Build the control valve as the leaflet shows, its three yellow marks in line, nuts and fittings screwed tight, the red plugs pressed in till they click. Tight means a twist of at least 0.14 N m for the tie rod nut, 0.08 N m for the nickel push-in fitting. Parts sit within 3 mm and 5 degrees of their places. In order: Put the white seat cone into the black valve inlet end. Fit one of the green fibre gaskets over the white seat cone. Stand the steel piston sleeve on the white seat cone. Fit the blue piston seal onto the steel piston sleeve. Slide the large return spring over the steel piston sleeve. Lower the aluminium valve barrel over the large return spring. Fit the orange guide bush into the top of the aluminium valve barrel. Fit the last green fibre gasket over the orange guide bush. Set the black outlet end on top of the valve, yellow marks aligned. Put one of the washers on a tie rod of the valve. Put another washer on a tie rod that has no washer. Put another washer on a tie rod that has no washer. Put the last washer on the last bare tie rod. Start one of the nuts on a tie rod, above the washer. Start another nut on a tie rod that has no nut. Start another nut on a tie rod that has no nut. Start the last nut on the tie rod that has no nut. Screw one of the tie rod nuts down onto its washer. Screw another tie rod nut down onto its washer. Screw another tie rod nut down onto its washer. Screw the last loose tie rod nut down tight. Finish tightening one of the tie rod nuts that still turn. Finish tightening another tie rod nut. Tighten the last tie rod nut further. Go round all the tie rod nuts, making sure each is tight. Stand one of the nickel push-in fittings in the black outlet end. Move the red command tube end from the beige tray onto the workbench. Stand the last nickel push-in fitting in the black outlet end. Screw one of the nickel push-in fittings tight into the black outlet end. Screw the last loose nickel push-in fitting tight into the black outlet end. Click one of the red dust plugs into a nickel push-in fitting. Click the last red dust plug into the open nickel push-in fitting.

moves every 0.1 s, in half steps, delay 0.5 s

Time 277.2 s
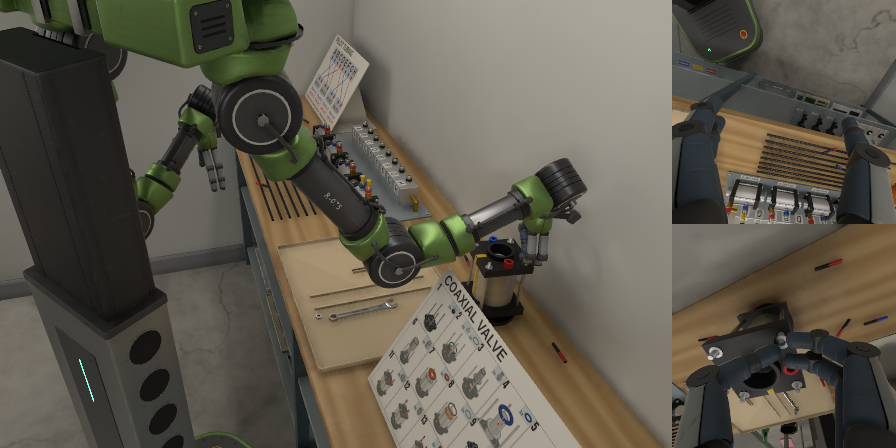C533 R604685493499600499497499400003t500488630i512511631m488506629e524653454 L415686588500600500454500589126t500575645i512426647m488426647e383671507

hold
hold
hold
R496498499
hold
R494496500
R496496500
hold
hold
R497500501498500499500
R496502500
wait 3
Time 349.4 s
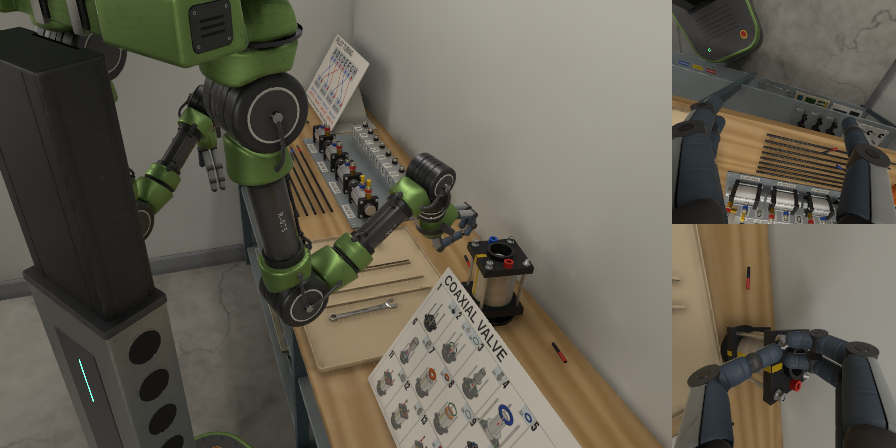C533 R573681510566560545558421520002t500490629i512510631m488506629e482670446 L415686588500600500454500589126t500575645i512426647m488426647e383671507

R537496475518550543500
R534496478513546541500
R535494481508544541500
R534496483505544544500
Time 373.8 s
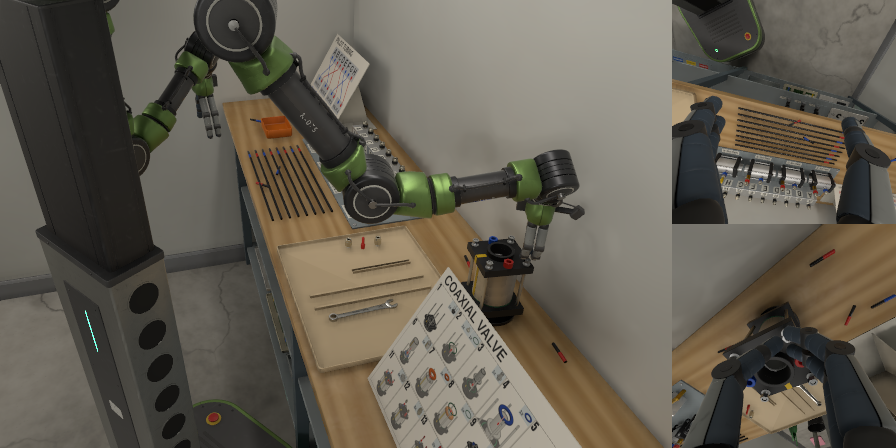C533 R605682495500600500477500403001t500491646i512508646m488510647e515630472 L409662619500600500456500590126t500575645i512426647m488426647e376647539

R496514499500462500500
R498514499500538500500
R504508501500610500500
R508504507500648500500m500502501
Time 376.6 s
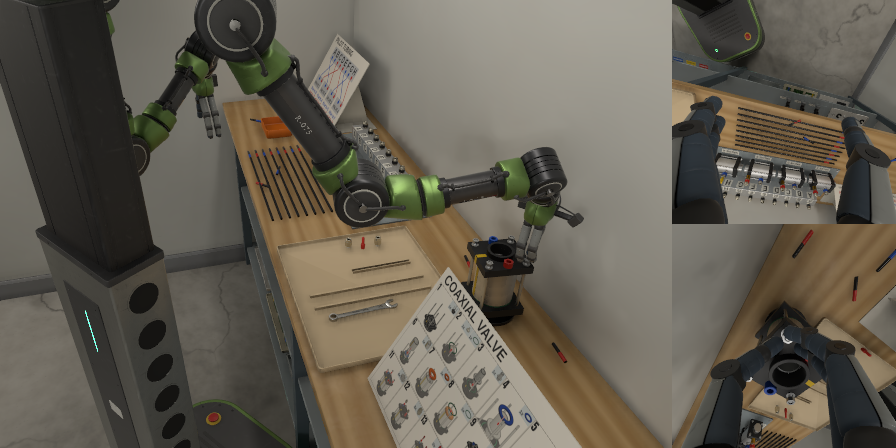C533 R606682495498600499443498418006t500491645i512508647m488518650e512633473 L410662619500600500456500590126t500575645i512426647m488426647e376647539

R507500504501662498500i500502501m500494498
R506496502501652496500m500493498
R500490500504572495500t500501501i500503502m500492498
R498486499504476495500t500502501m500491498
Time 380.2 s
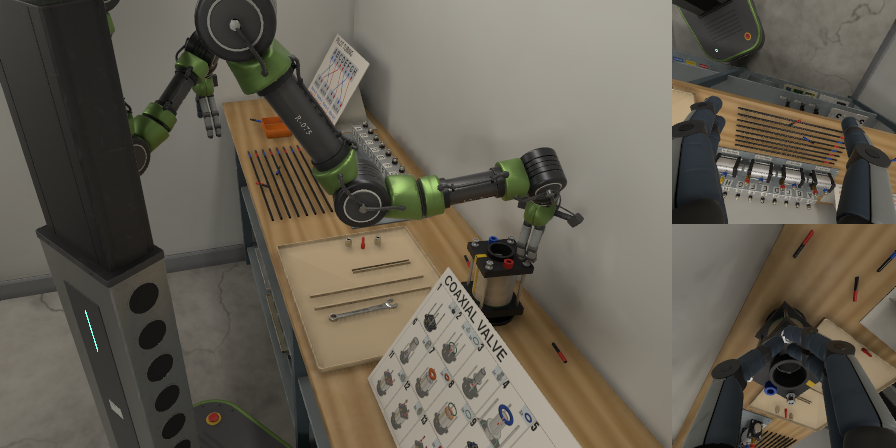C533 R606682495499600499452498412001t500491645i512508647m488511648e512633473 L410662619500600500456500590126t500575645i512426647m488426647e376647539

R506502502501662498500t500499500i500504501
R505500498501652496500i500506502
R503492499503572497500i500506503m500500501
R499484504503476497500i500507503m500502501
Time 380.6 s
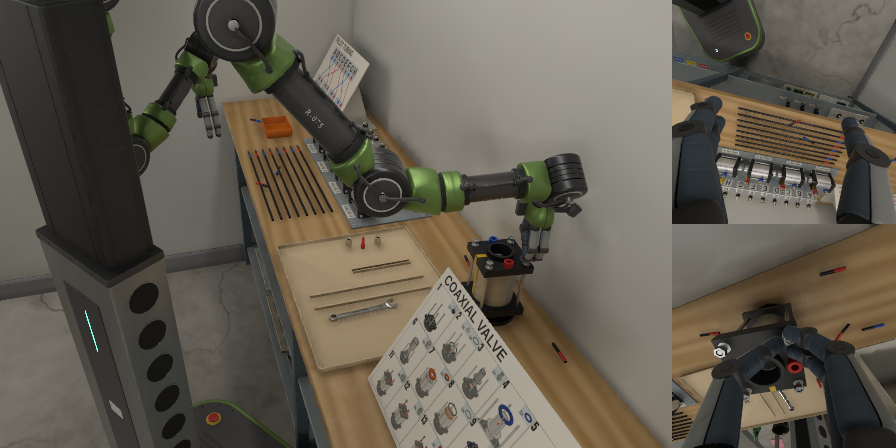C533 R605683495500600499504499400000t500491645i512508646m488509646e519628472 L409662619500600500456500590126t500575645i512426647m488426647e376647539

R495486502503396497500i500506503m500504500
R492490499501364496500i500503501m500502499
R493494496503388497500i500497499
Ri500495498m500499500
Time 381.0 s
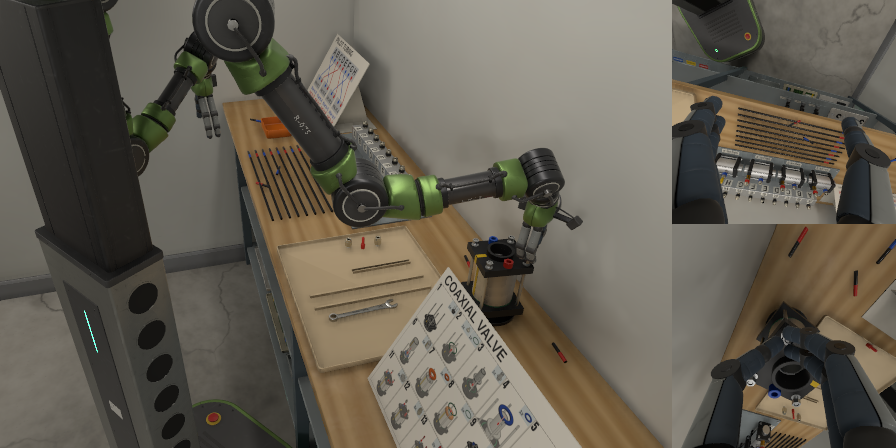C533 R606683494498600499430498429000t500491645i512507646m488506647e509634474 L409662619500600500456500590126t500575645i512426647m488426647e376647539

hold
hold
hold
hold
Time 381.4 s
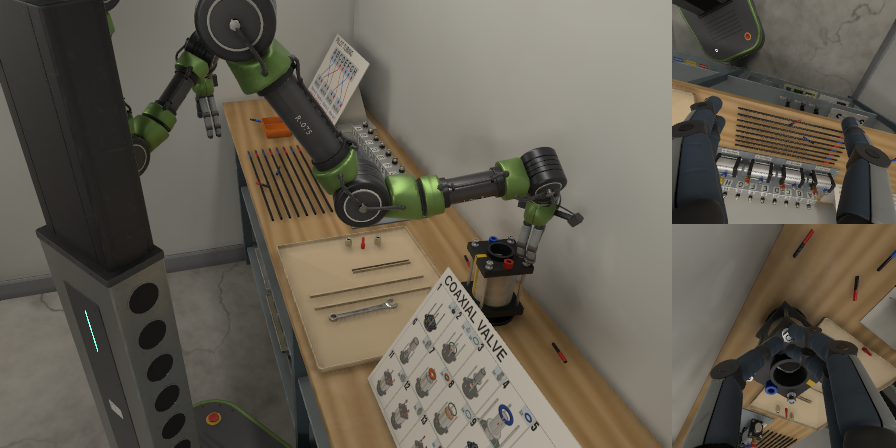C533 R606682495498600499443498418003t500490645i512513649m488508647e512633473 L410662619500600500456500590126t500575645i512426647m488426647e376647539

R496504501498450499500
R493510502498416499500
R495514502500458500500
R497514501502536501500
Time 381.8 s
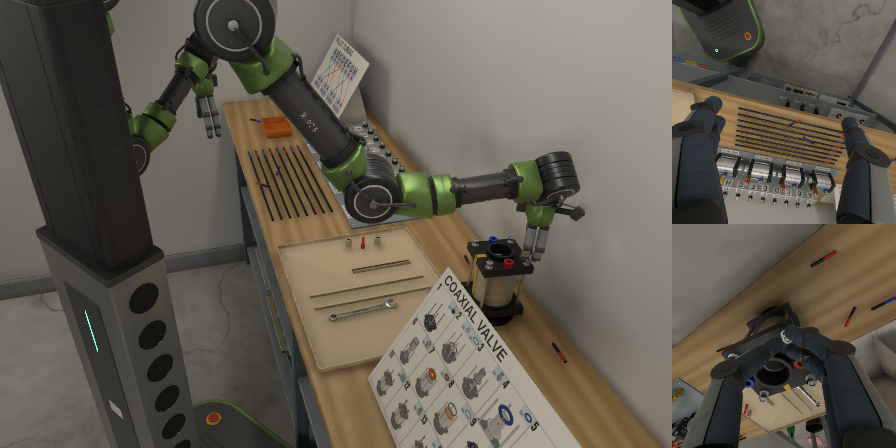C533 R606682494500600500479500402001t500490645i512509647m488508647e515630472 L409662619500600500456500590126t500575645i512426647m488426647e376647539

R503508503500610500500
R506504506500648500500i500499499m500501500
R507500504501662498500t500501500
R506494502503652497500m500501500
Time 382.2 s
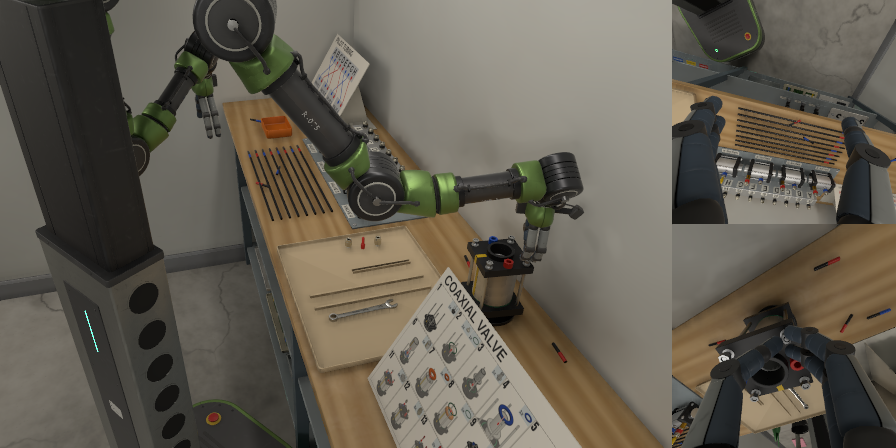C533 R605683494500600499496499400001t500490645i512509647m488508647e518628472 L409662619500600500456500590126t500575645i512426647m488426647e376647539

R500488500504570495500t500502500m500498499
R494484500504474495500i500501501m500495498
R494482504503396497500i500502502m500493498
R495484509501356498500t500499500m500496499
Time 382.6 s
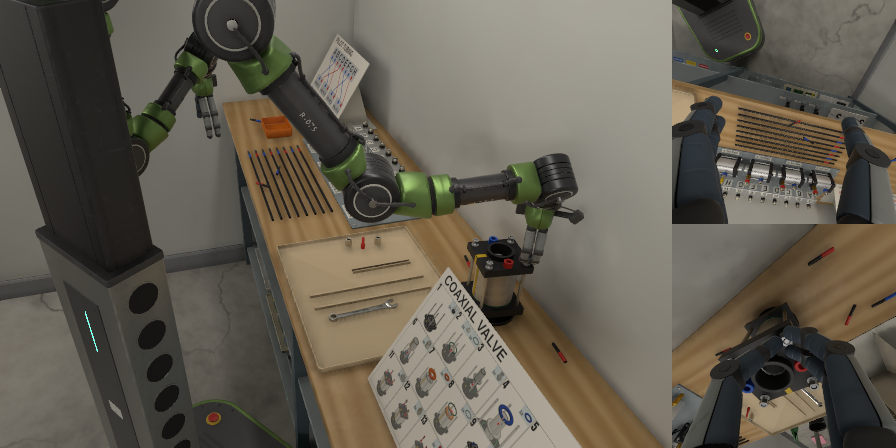C533 R606684494499600498465498406001t500490645i512508646m488508647e514631473 L409662619500600500456500590126t500575645i512426647m488426647e376647539

R496496507503340499500i500500501m500500501
R492508504503350499500i500499499m500502501
R492516497504432499500
R498516495504528499500i500499499m500503501
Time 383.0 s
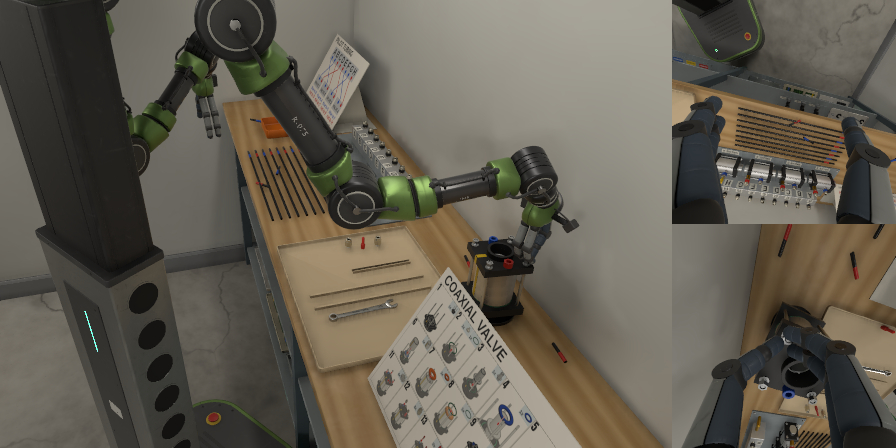C533 R606683494498600499422498437000t500491645i512508646m488510647e508635474 L409662619500600500456500590126t500575645i512426647m488426647e376647539

R501512498502606501500m500506502
R505508504500646500500m500509504
R505504504500662500500m500512506
R506502502501652498500m500511505
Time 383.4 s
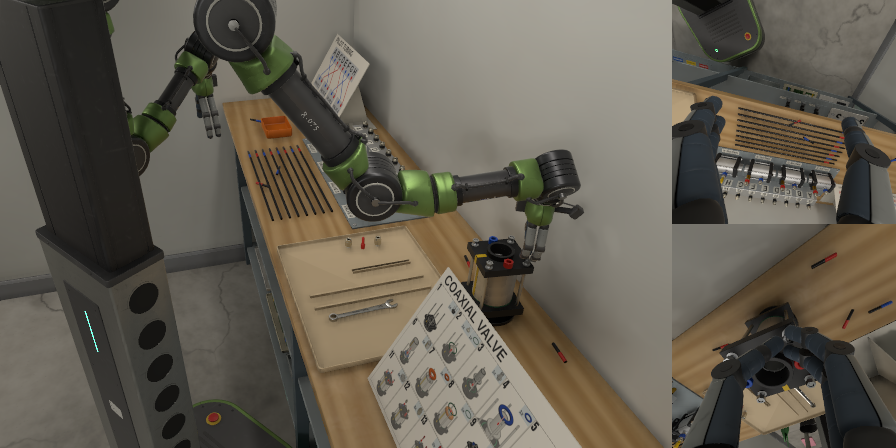C533 R605682495500600498482498402000t500491645i512509648m488506646e518629473 L409662619500600500456500590126t500575645i512426647m488426647e376647539

R499498497503570497500m500510505
R494494498503474497500m500508504
R494488504503396497500m500501502
R497484509503356499500i500499499m500495498
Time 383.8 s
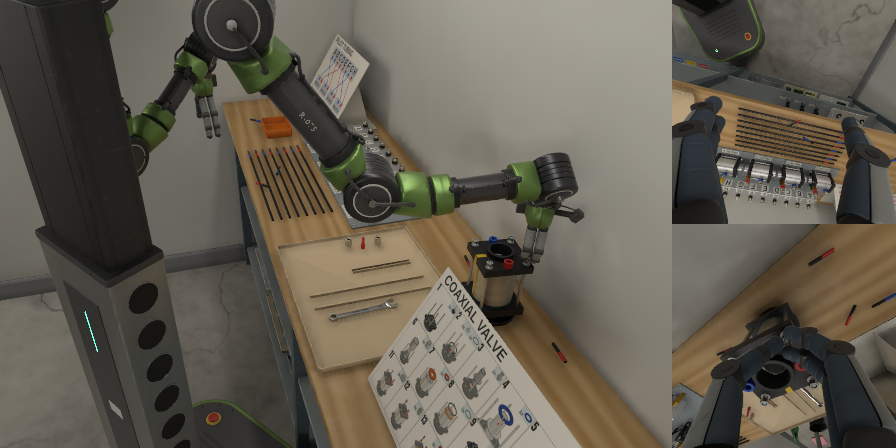C533 R606683494499600499465498406000t500491645i512508647m488505644e514631473 L409662619500600500456500590126t500575645i512426647m488426647e376647539

R494494506503340499500m500493497
R490506503504352499500i500497498
R492516497504432499500i500498500
R497518497503528499500i500500501m500497499
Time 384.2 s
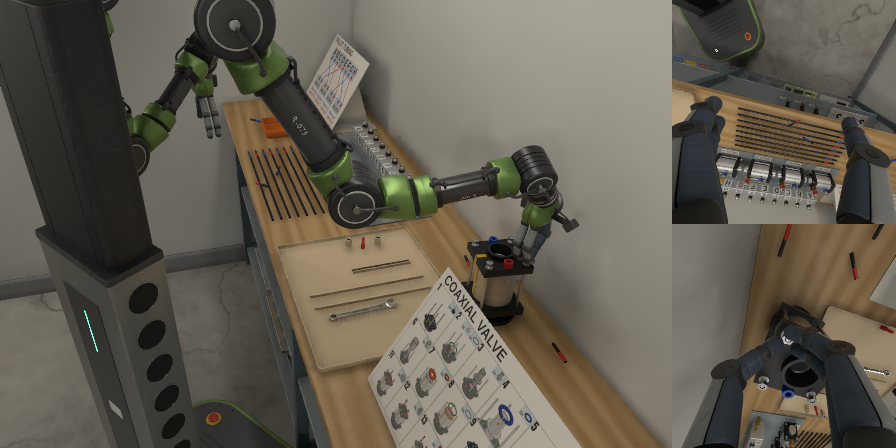C533 R606683494498600499422498437004t500491645i512509647m488514649e508635474 L409662619500600500456500590126t500575645i512426647m488426647e376647539

R504514499501606498500m500497500
R507510504500646500500m500497500
R507504504501662498500m500499503
R508498501501652496500m500501502
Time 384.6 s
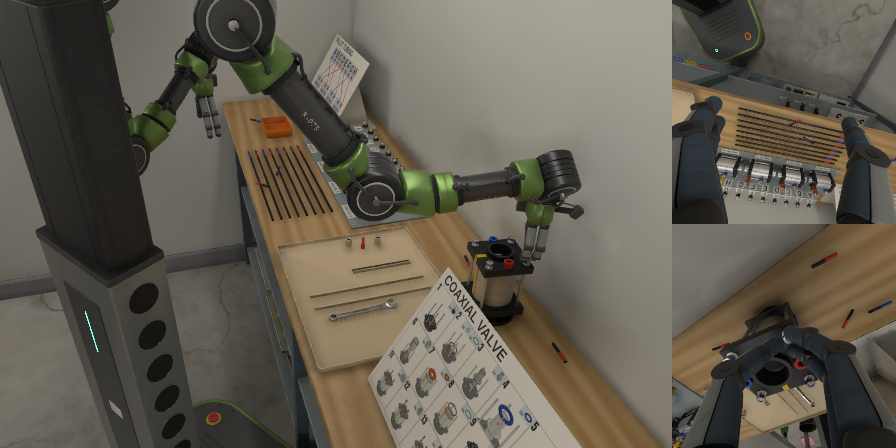C533 R605683495499600498492498400001t500491645i512508646m488510647e518628473 L409662619500600500456500590126t500575645i512426647m488426647e376647539

R501492498504572495500m500502502
R496488499504476495500i500499499m500503501
R494486504503396497500i500498498m500503500
R497486509501356498500i500497497
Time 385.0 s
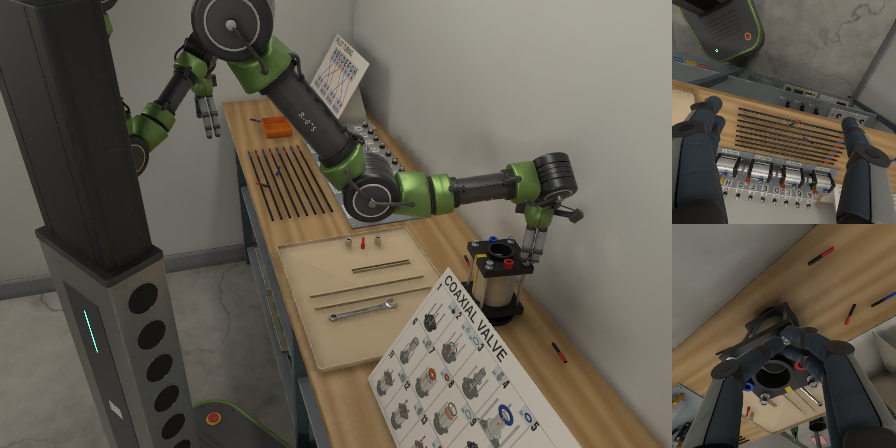C533 R605684494499600498466498406000t500491645i512508647m488506646e514631473 L409662619500600500456500590126t500575645i512426647m488426647e376647539

R496494507503340499500i500496497m500500499
R490508503503350499500i500497498m500499499
R492514497504432499500i500500501
R496518494503528499500i500502502m500499500
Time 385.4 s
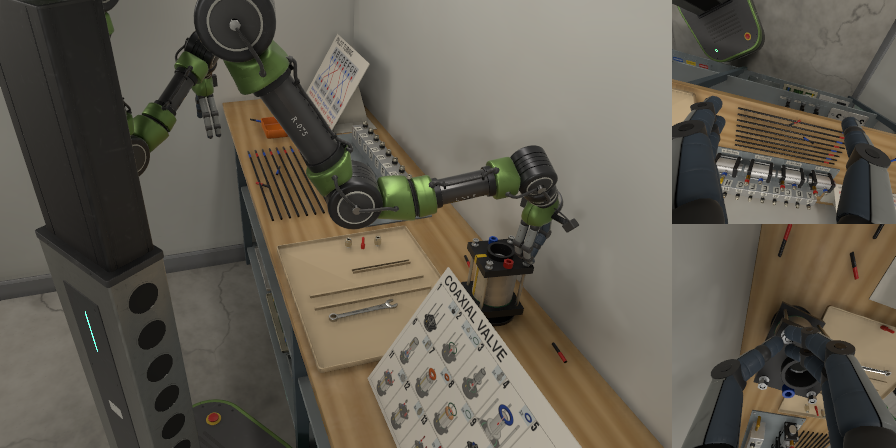C533 R606683494499600499425499434001t500491645i512509647m488508648e508635474 L409662619500600500456500590126t500575645i512426647m488426647e376647539

R503514499502606501500
R505508504500646500500m500501503
R505504504500662500500
R504502501501652498500
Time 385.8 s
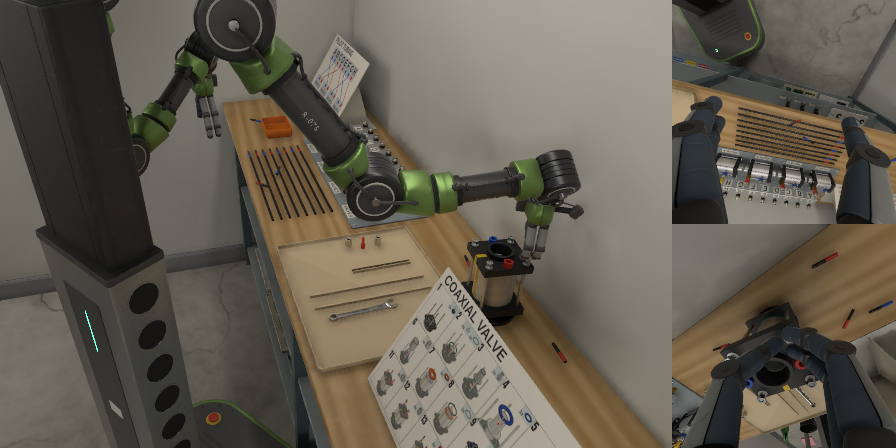C533 R605683495500600498492498400000t500491645i512506644m488509647e518629473 L409662619500600500456500590126t500575645i512426647m488426647e376647539

R501496498501572496500m500504502
R494488498504476495500i500501501
R494486504503396497500i500500501m500503500
R495484509503356499500m500503499
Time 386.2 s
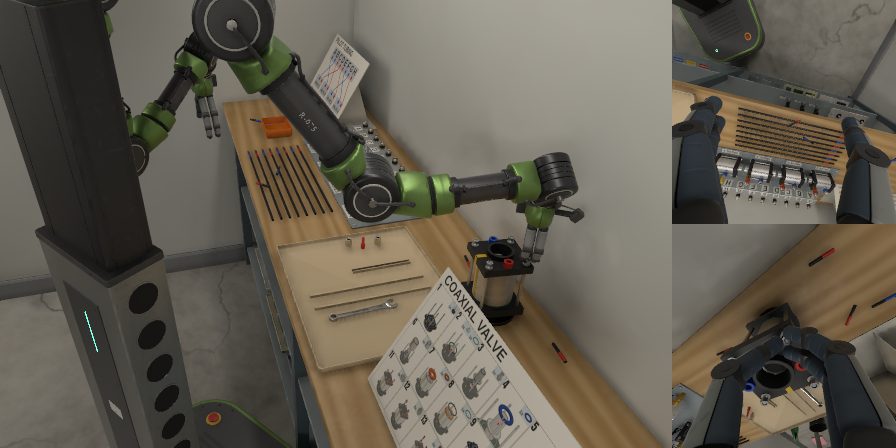C533 R606683494499600499466499406000t500491645i512508646m488505645e514631473 L409662619500600500456500590126t500575645i512426647m488426647e376647539

R493494508503340499500i500499500m500500499
R490508503503352499500i500497498m500498499
R492516497504432499500i500498499
R498518495503528499500
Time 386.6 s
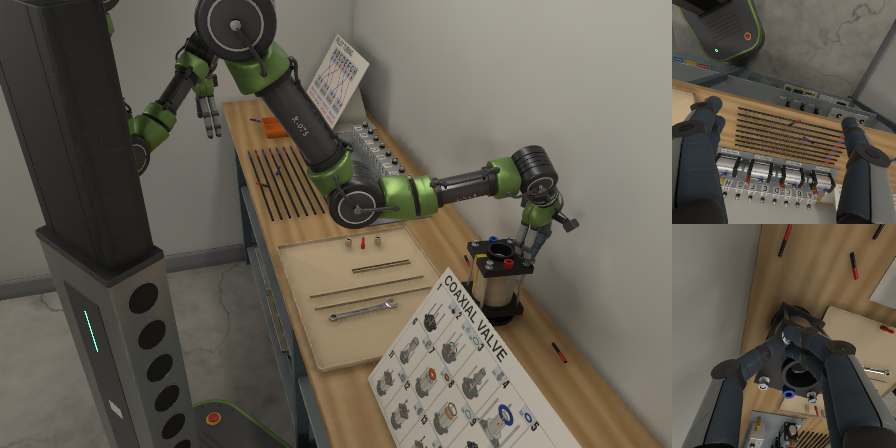C533 R606683495498600499425498434001t500491645i512508647m488508648e508635474 L410662619500600500456500590126t500575645i512426647m488426647e376647539

R503508497503606499500i500501500
R508504503500646500500i500503501m500499501
R506500502501662498500i500507502m500500502
R504496499501652498500i500510504m500502503
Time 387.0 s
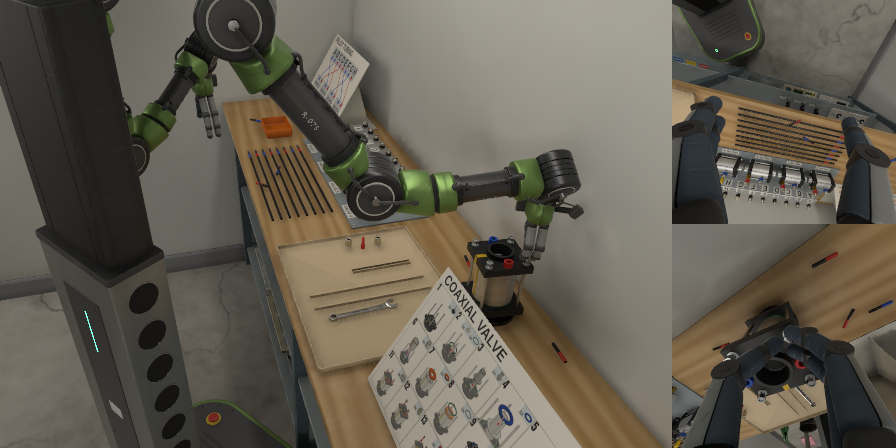C533 R605683495500600498492498400001t500491645i512508647m488510647e518629473 L409662619500600500456500590126t500575645i512426647m488426647e376647539

R499484497503572497500i500511504m500503503
R494474498503476497500i500511504m500504502
R493474502503396497500m500505501
R501480498501370496500i500499500m500500499
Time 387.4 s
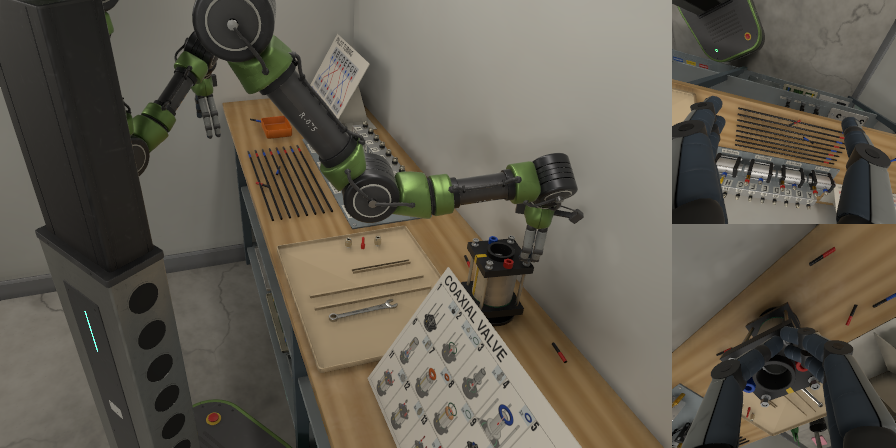C533 R606684495499600499465498406000t500491645i512505645m488507645e514631473 L409662619500600500456500590126t500575645i512426647m488426647e376647539

R527492469503432497500i500493498m500498498
R552498440503510499500i500492497
R552500442503548499500i500494498
R534498461
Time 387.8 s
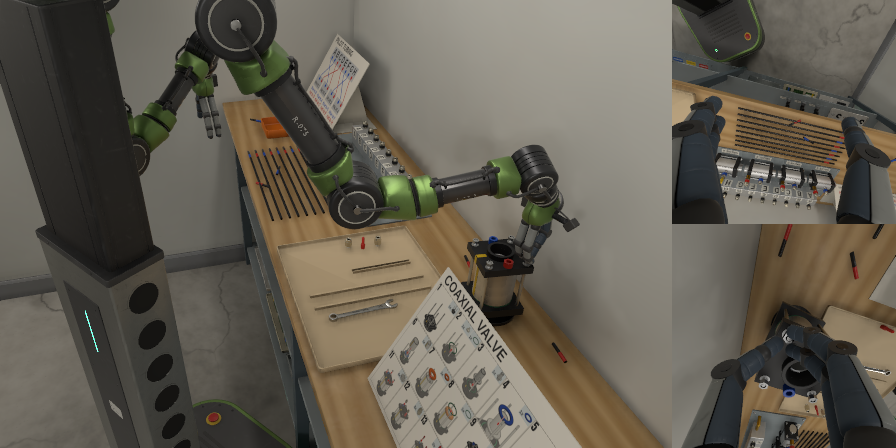C533 R606683495498600500425498434004t500491645i512514649m488509649e508635474 L410662619500600500456500590126t500575645i512426647m488426647e376647539

hold
R502496494
R499498497498504499500
hold
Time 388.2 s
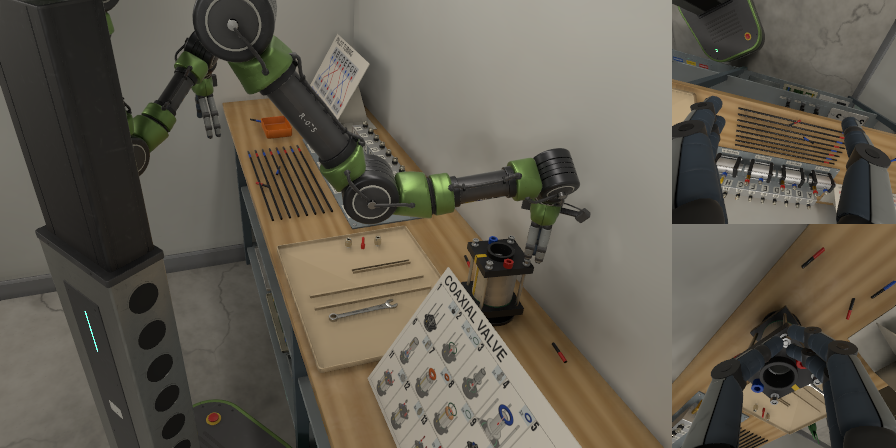C533 R609681491500600500460500409002t500491645i512511648m488509647e516630472 L409662619500600500456500590126t500575645i512426647m488426647e376647539

hold
hold
hold
hold
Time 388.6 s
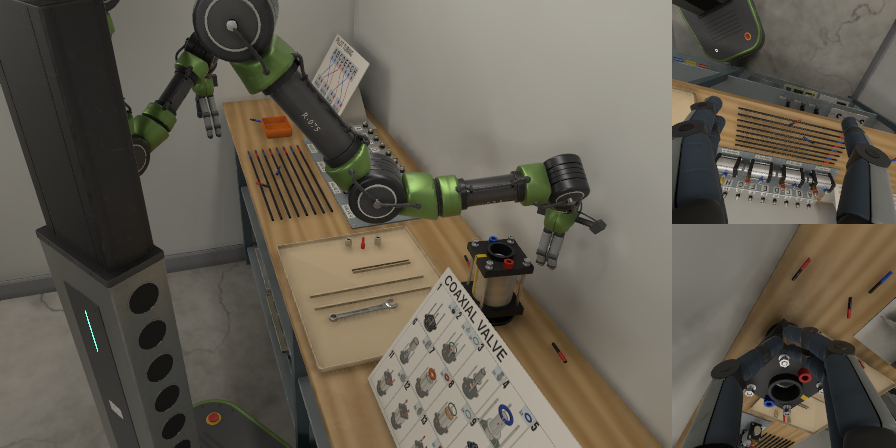C533 R614681487500600500444500417001t500491645i512509647m488508647e517629470 L409662619500600500456500590126t500575645i512426647m488426647e376647539

hold
R479496518500454500500
R463494534502406501500
R448494548502366501500
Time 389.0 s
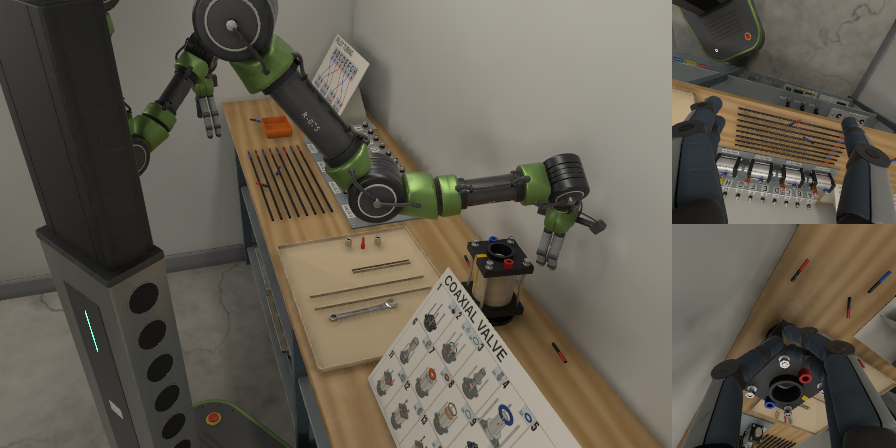C533 R614681486500600500443499418001t500491645i512508647m488508647e517629470 L410662619500600500456500590126t500575645i512426647m488426647e376647539

R445494551503358499500
R458496536504390499500
R472500520
R485502506
R493506502
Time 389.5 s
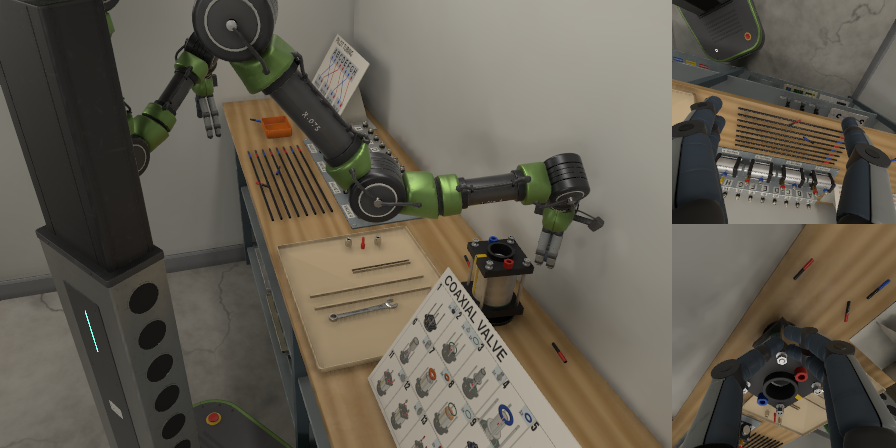C533 R612681488500600499458499409001t500491645i512508647m488508647e518628470 L409662619500600500456500590126t500575645i512426647m488426647e376647539

R496514499
R498518499500506500500
R497516501498548499500
R499512504498598499500
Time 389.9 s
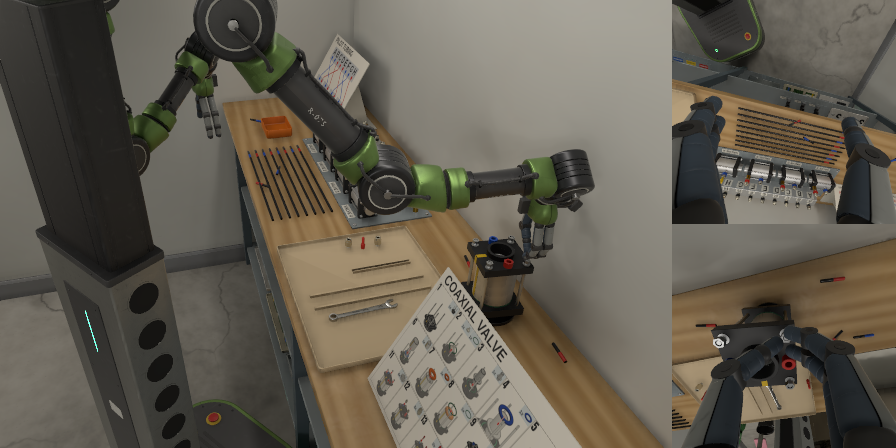C533 R605681494500600500519500402001t500491645i512508647m488508647e522625472 L410662619500600500456500590126t500575645i512426647m488426647e376647539

R502510507500638500500
R505506510502658501500m500501502
R506504506503664499500m500502503
R504500501503650497500
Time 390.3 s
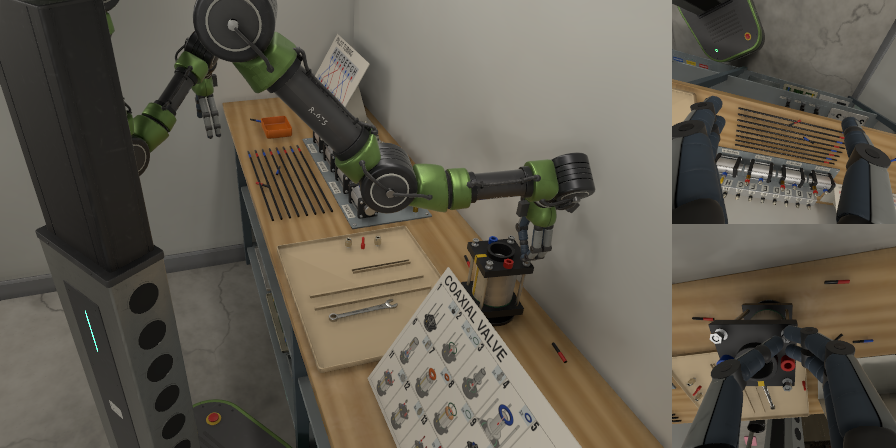C533 R605682495500600501523501403001t500491645i512508647m488508647e522625472 L409662619500600500456500590126t500575645i512426647m488426647e376647539

R499492497503570497500i500499500
R492486497503474497500m500498499
R492484504503396499500m500497498
R494484511501354498500i500500499m500497497
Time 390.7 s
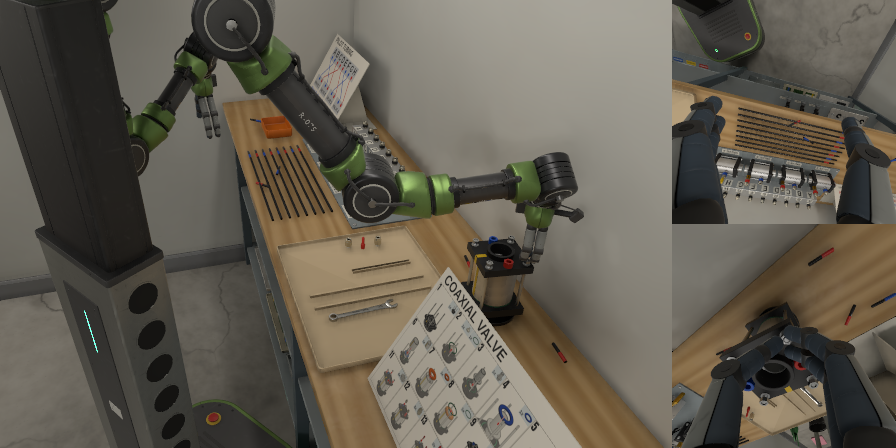C533 R605683494499600499465499406000t500491645i512508647m488507645e514631473 L409662619500600500456500590126t500575645i512426647m488426647e376647539

R495494509503340499500m500499499
R490506503504350499500m500501500
R492514497504432499500
R496516494504526499500i500500501
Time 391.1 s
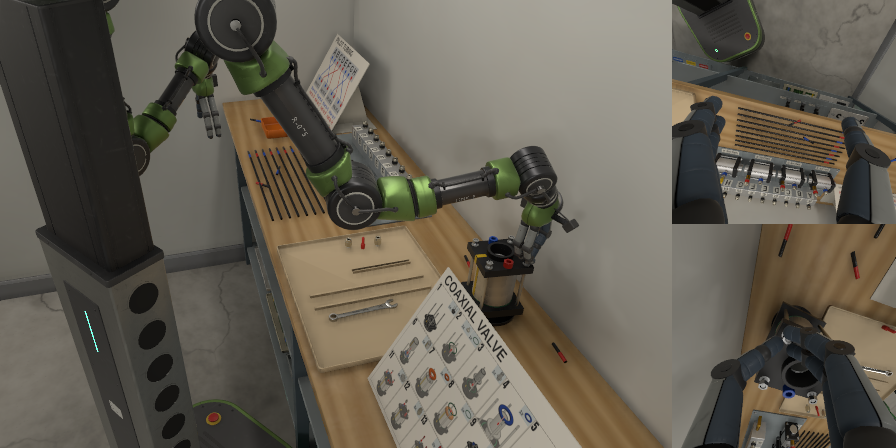C533 R606683494499600500422499438001t500491645i512508647m488509648e507635474 L410662619500600500456500590126t500575645i512426647m488426647e376647539

R503508499503606499500
R505500504500646500500i500502501m500502501
R505498504500662500500i500505503m500504503
R504496501503652499500i500508504m500506504
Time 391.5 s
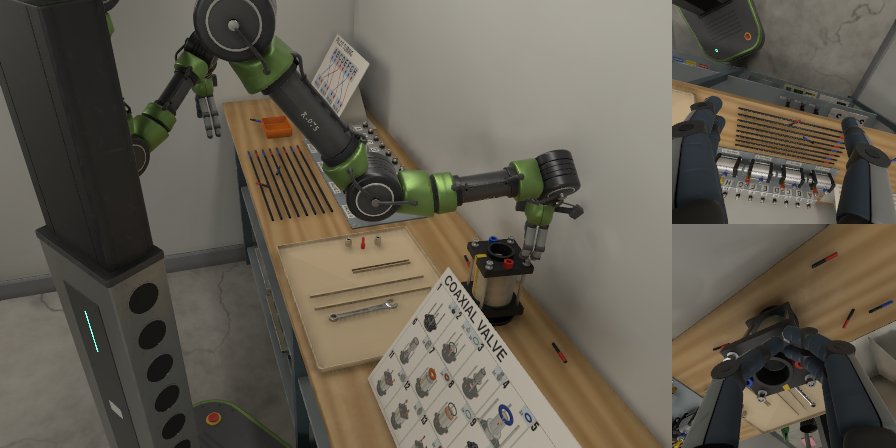C533 R605683495500600499492499400000t500491645i512508646m488507646e518629473 L409662619500600500456500590126t500575645i512426647m488426647e376647539

R498490499503570497500i500509504m500507504
R492486499503474497500i500510503m500507503
R490484503501396498500
R493484508501356498500i500504500m500499499
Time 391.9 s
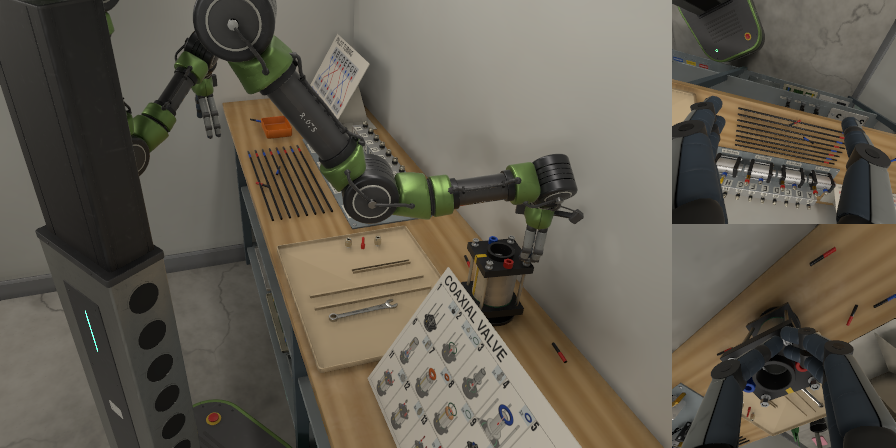C533 R606684495500600499465499406000t500491645i512505645m488506645e514631473 L409662619500600500456500590126t500575645i512426647m488426647e376647539

R496494507503340499500i500496498m500496497
R492508504504350499500i500493497m500495497
R494516498504432499500
R498516495504528499500i500496499
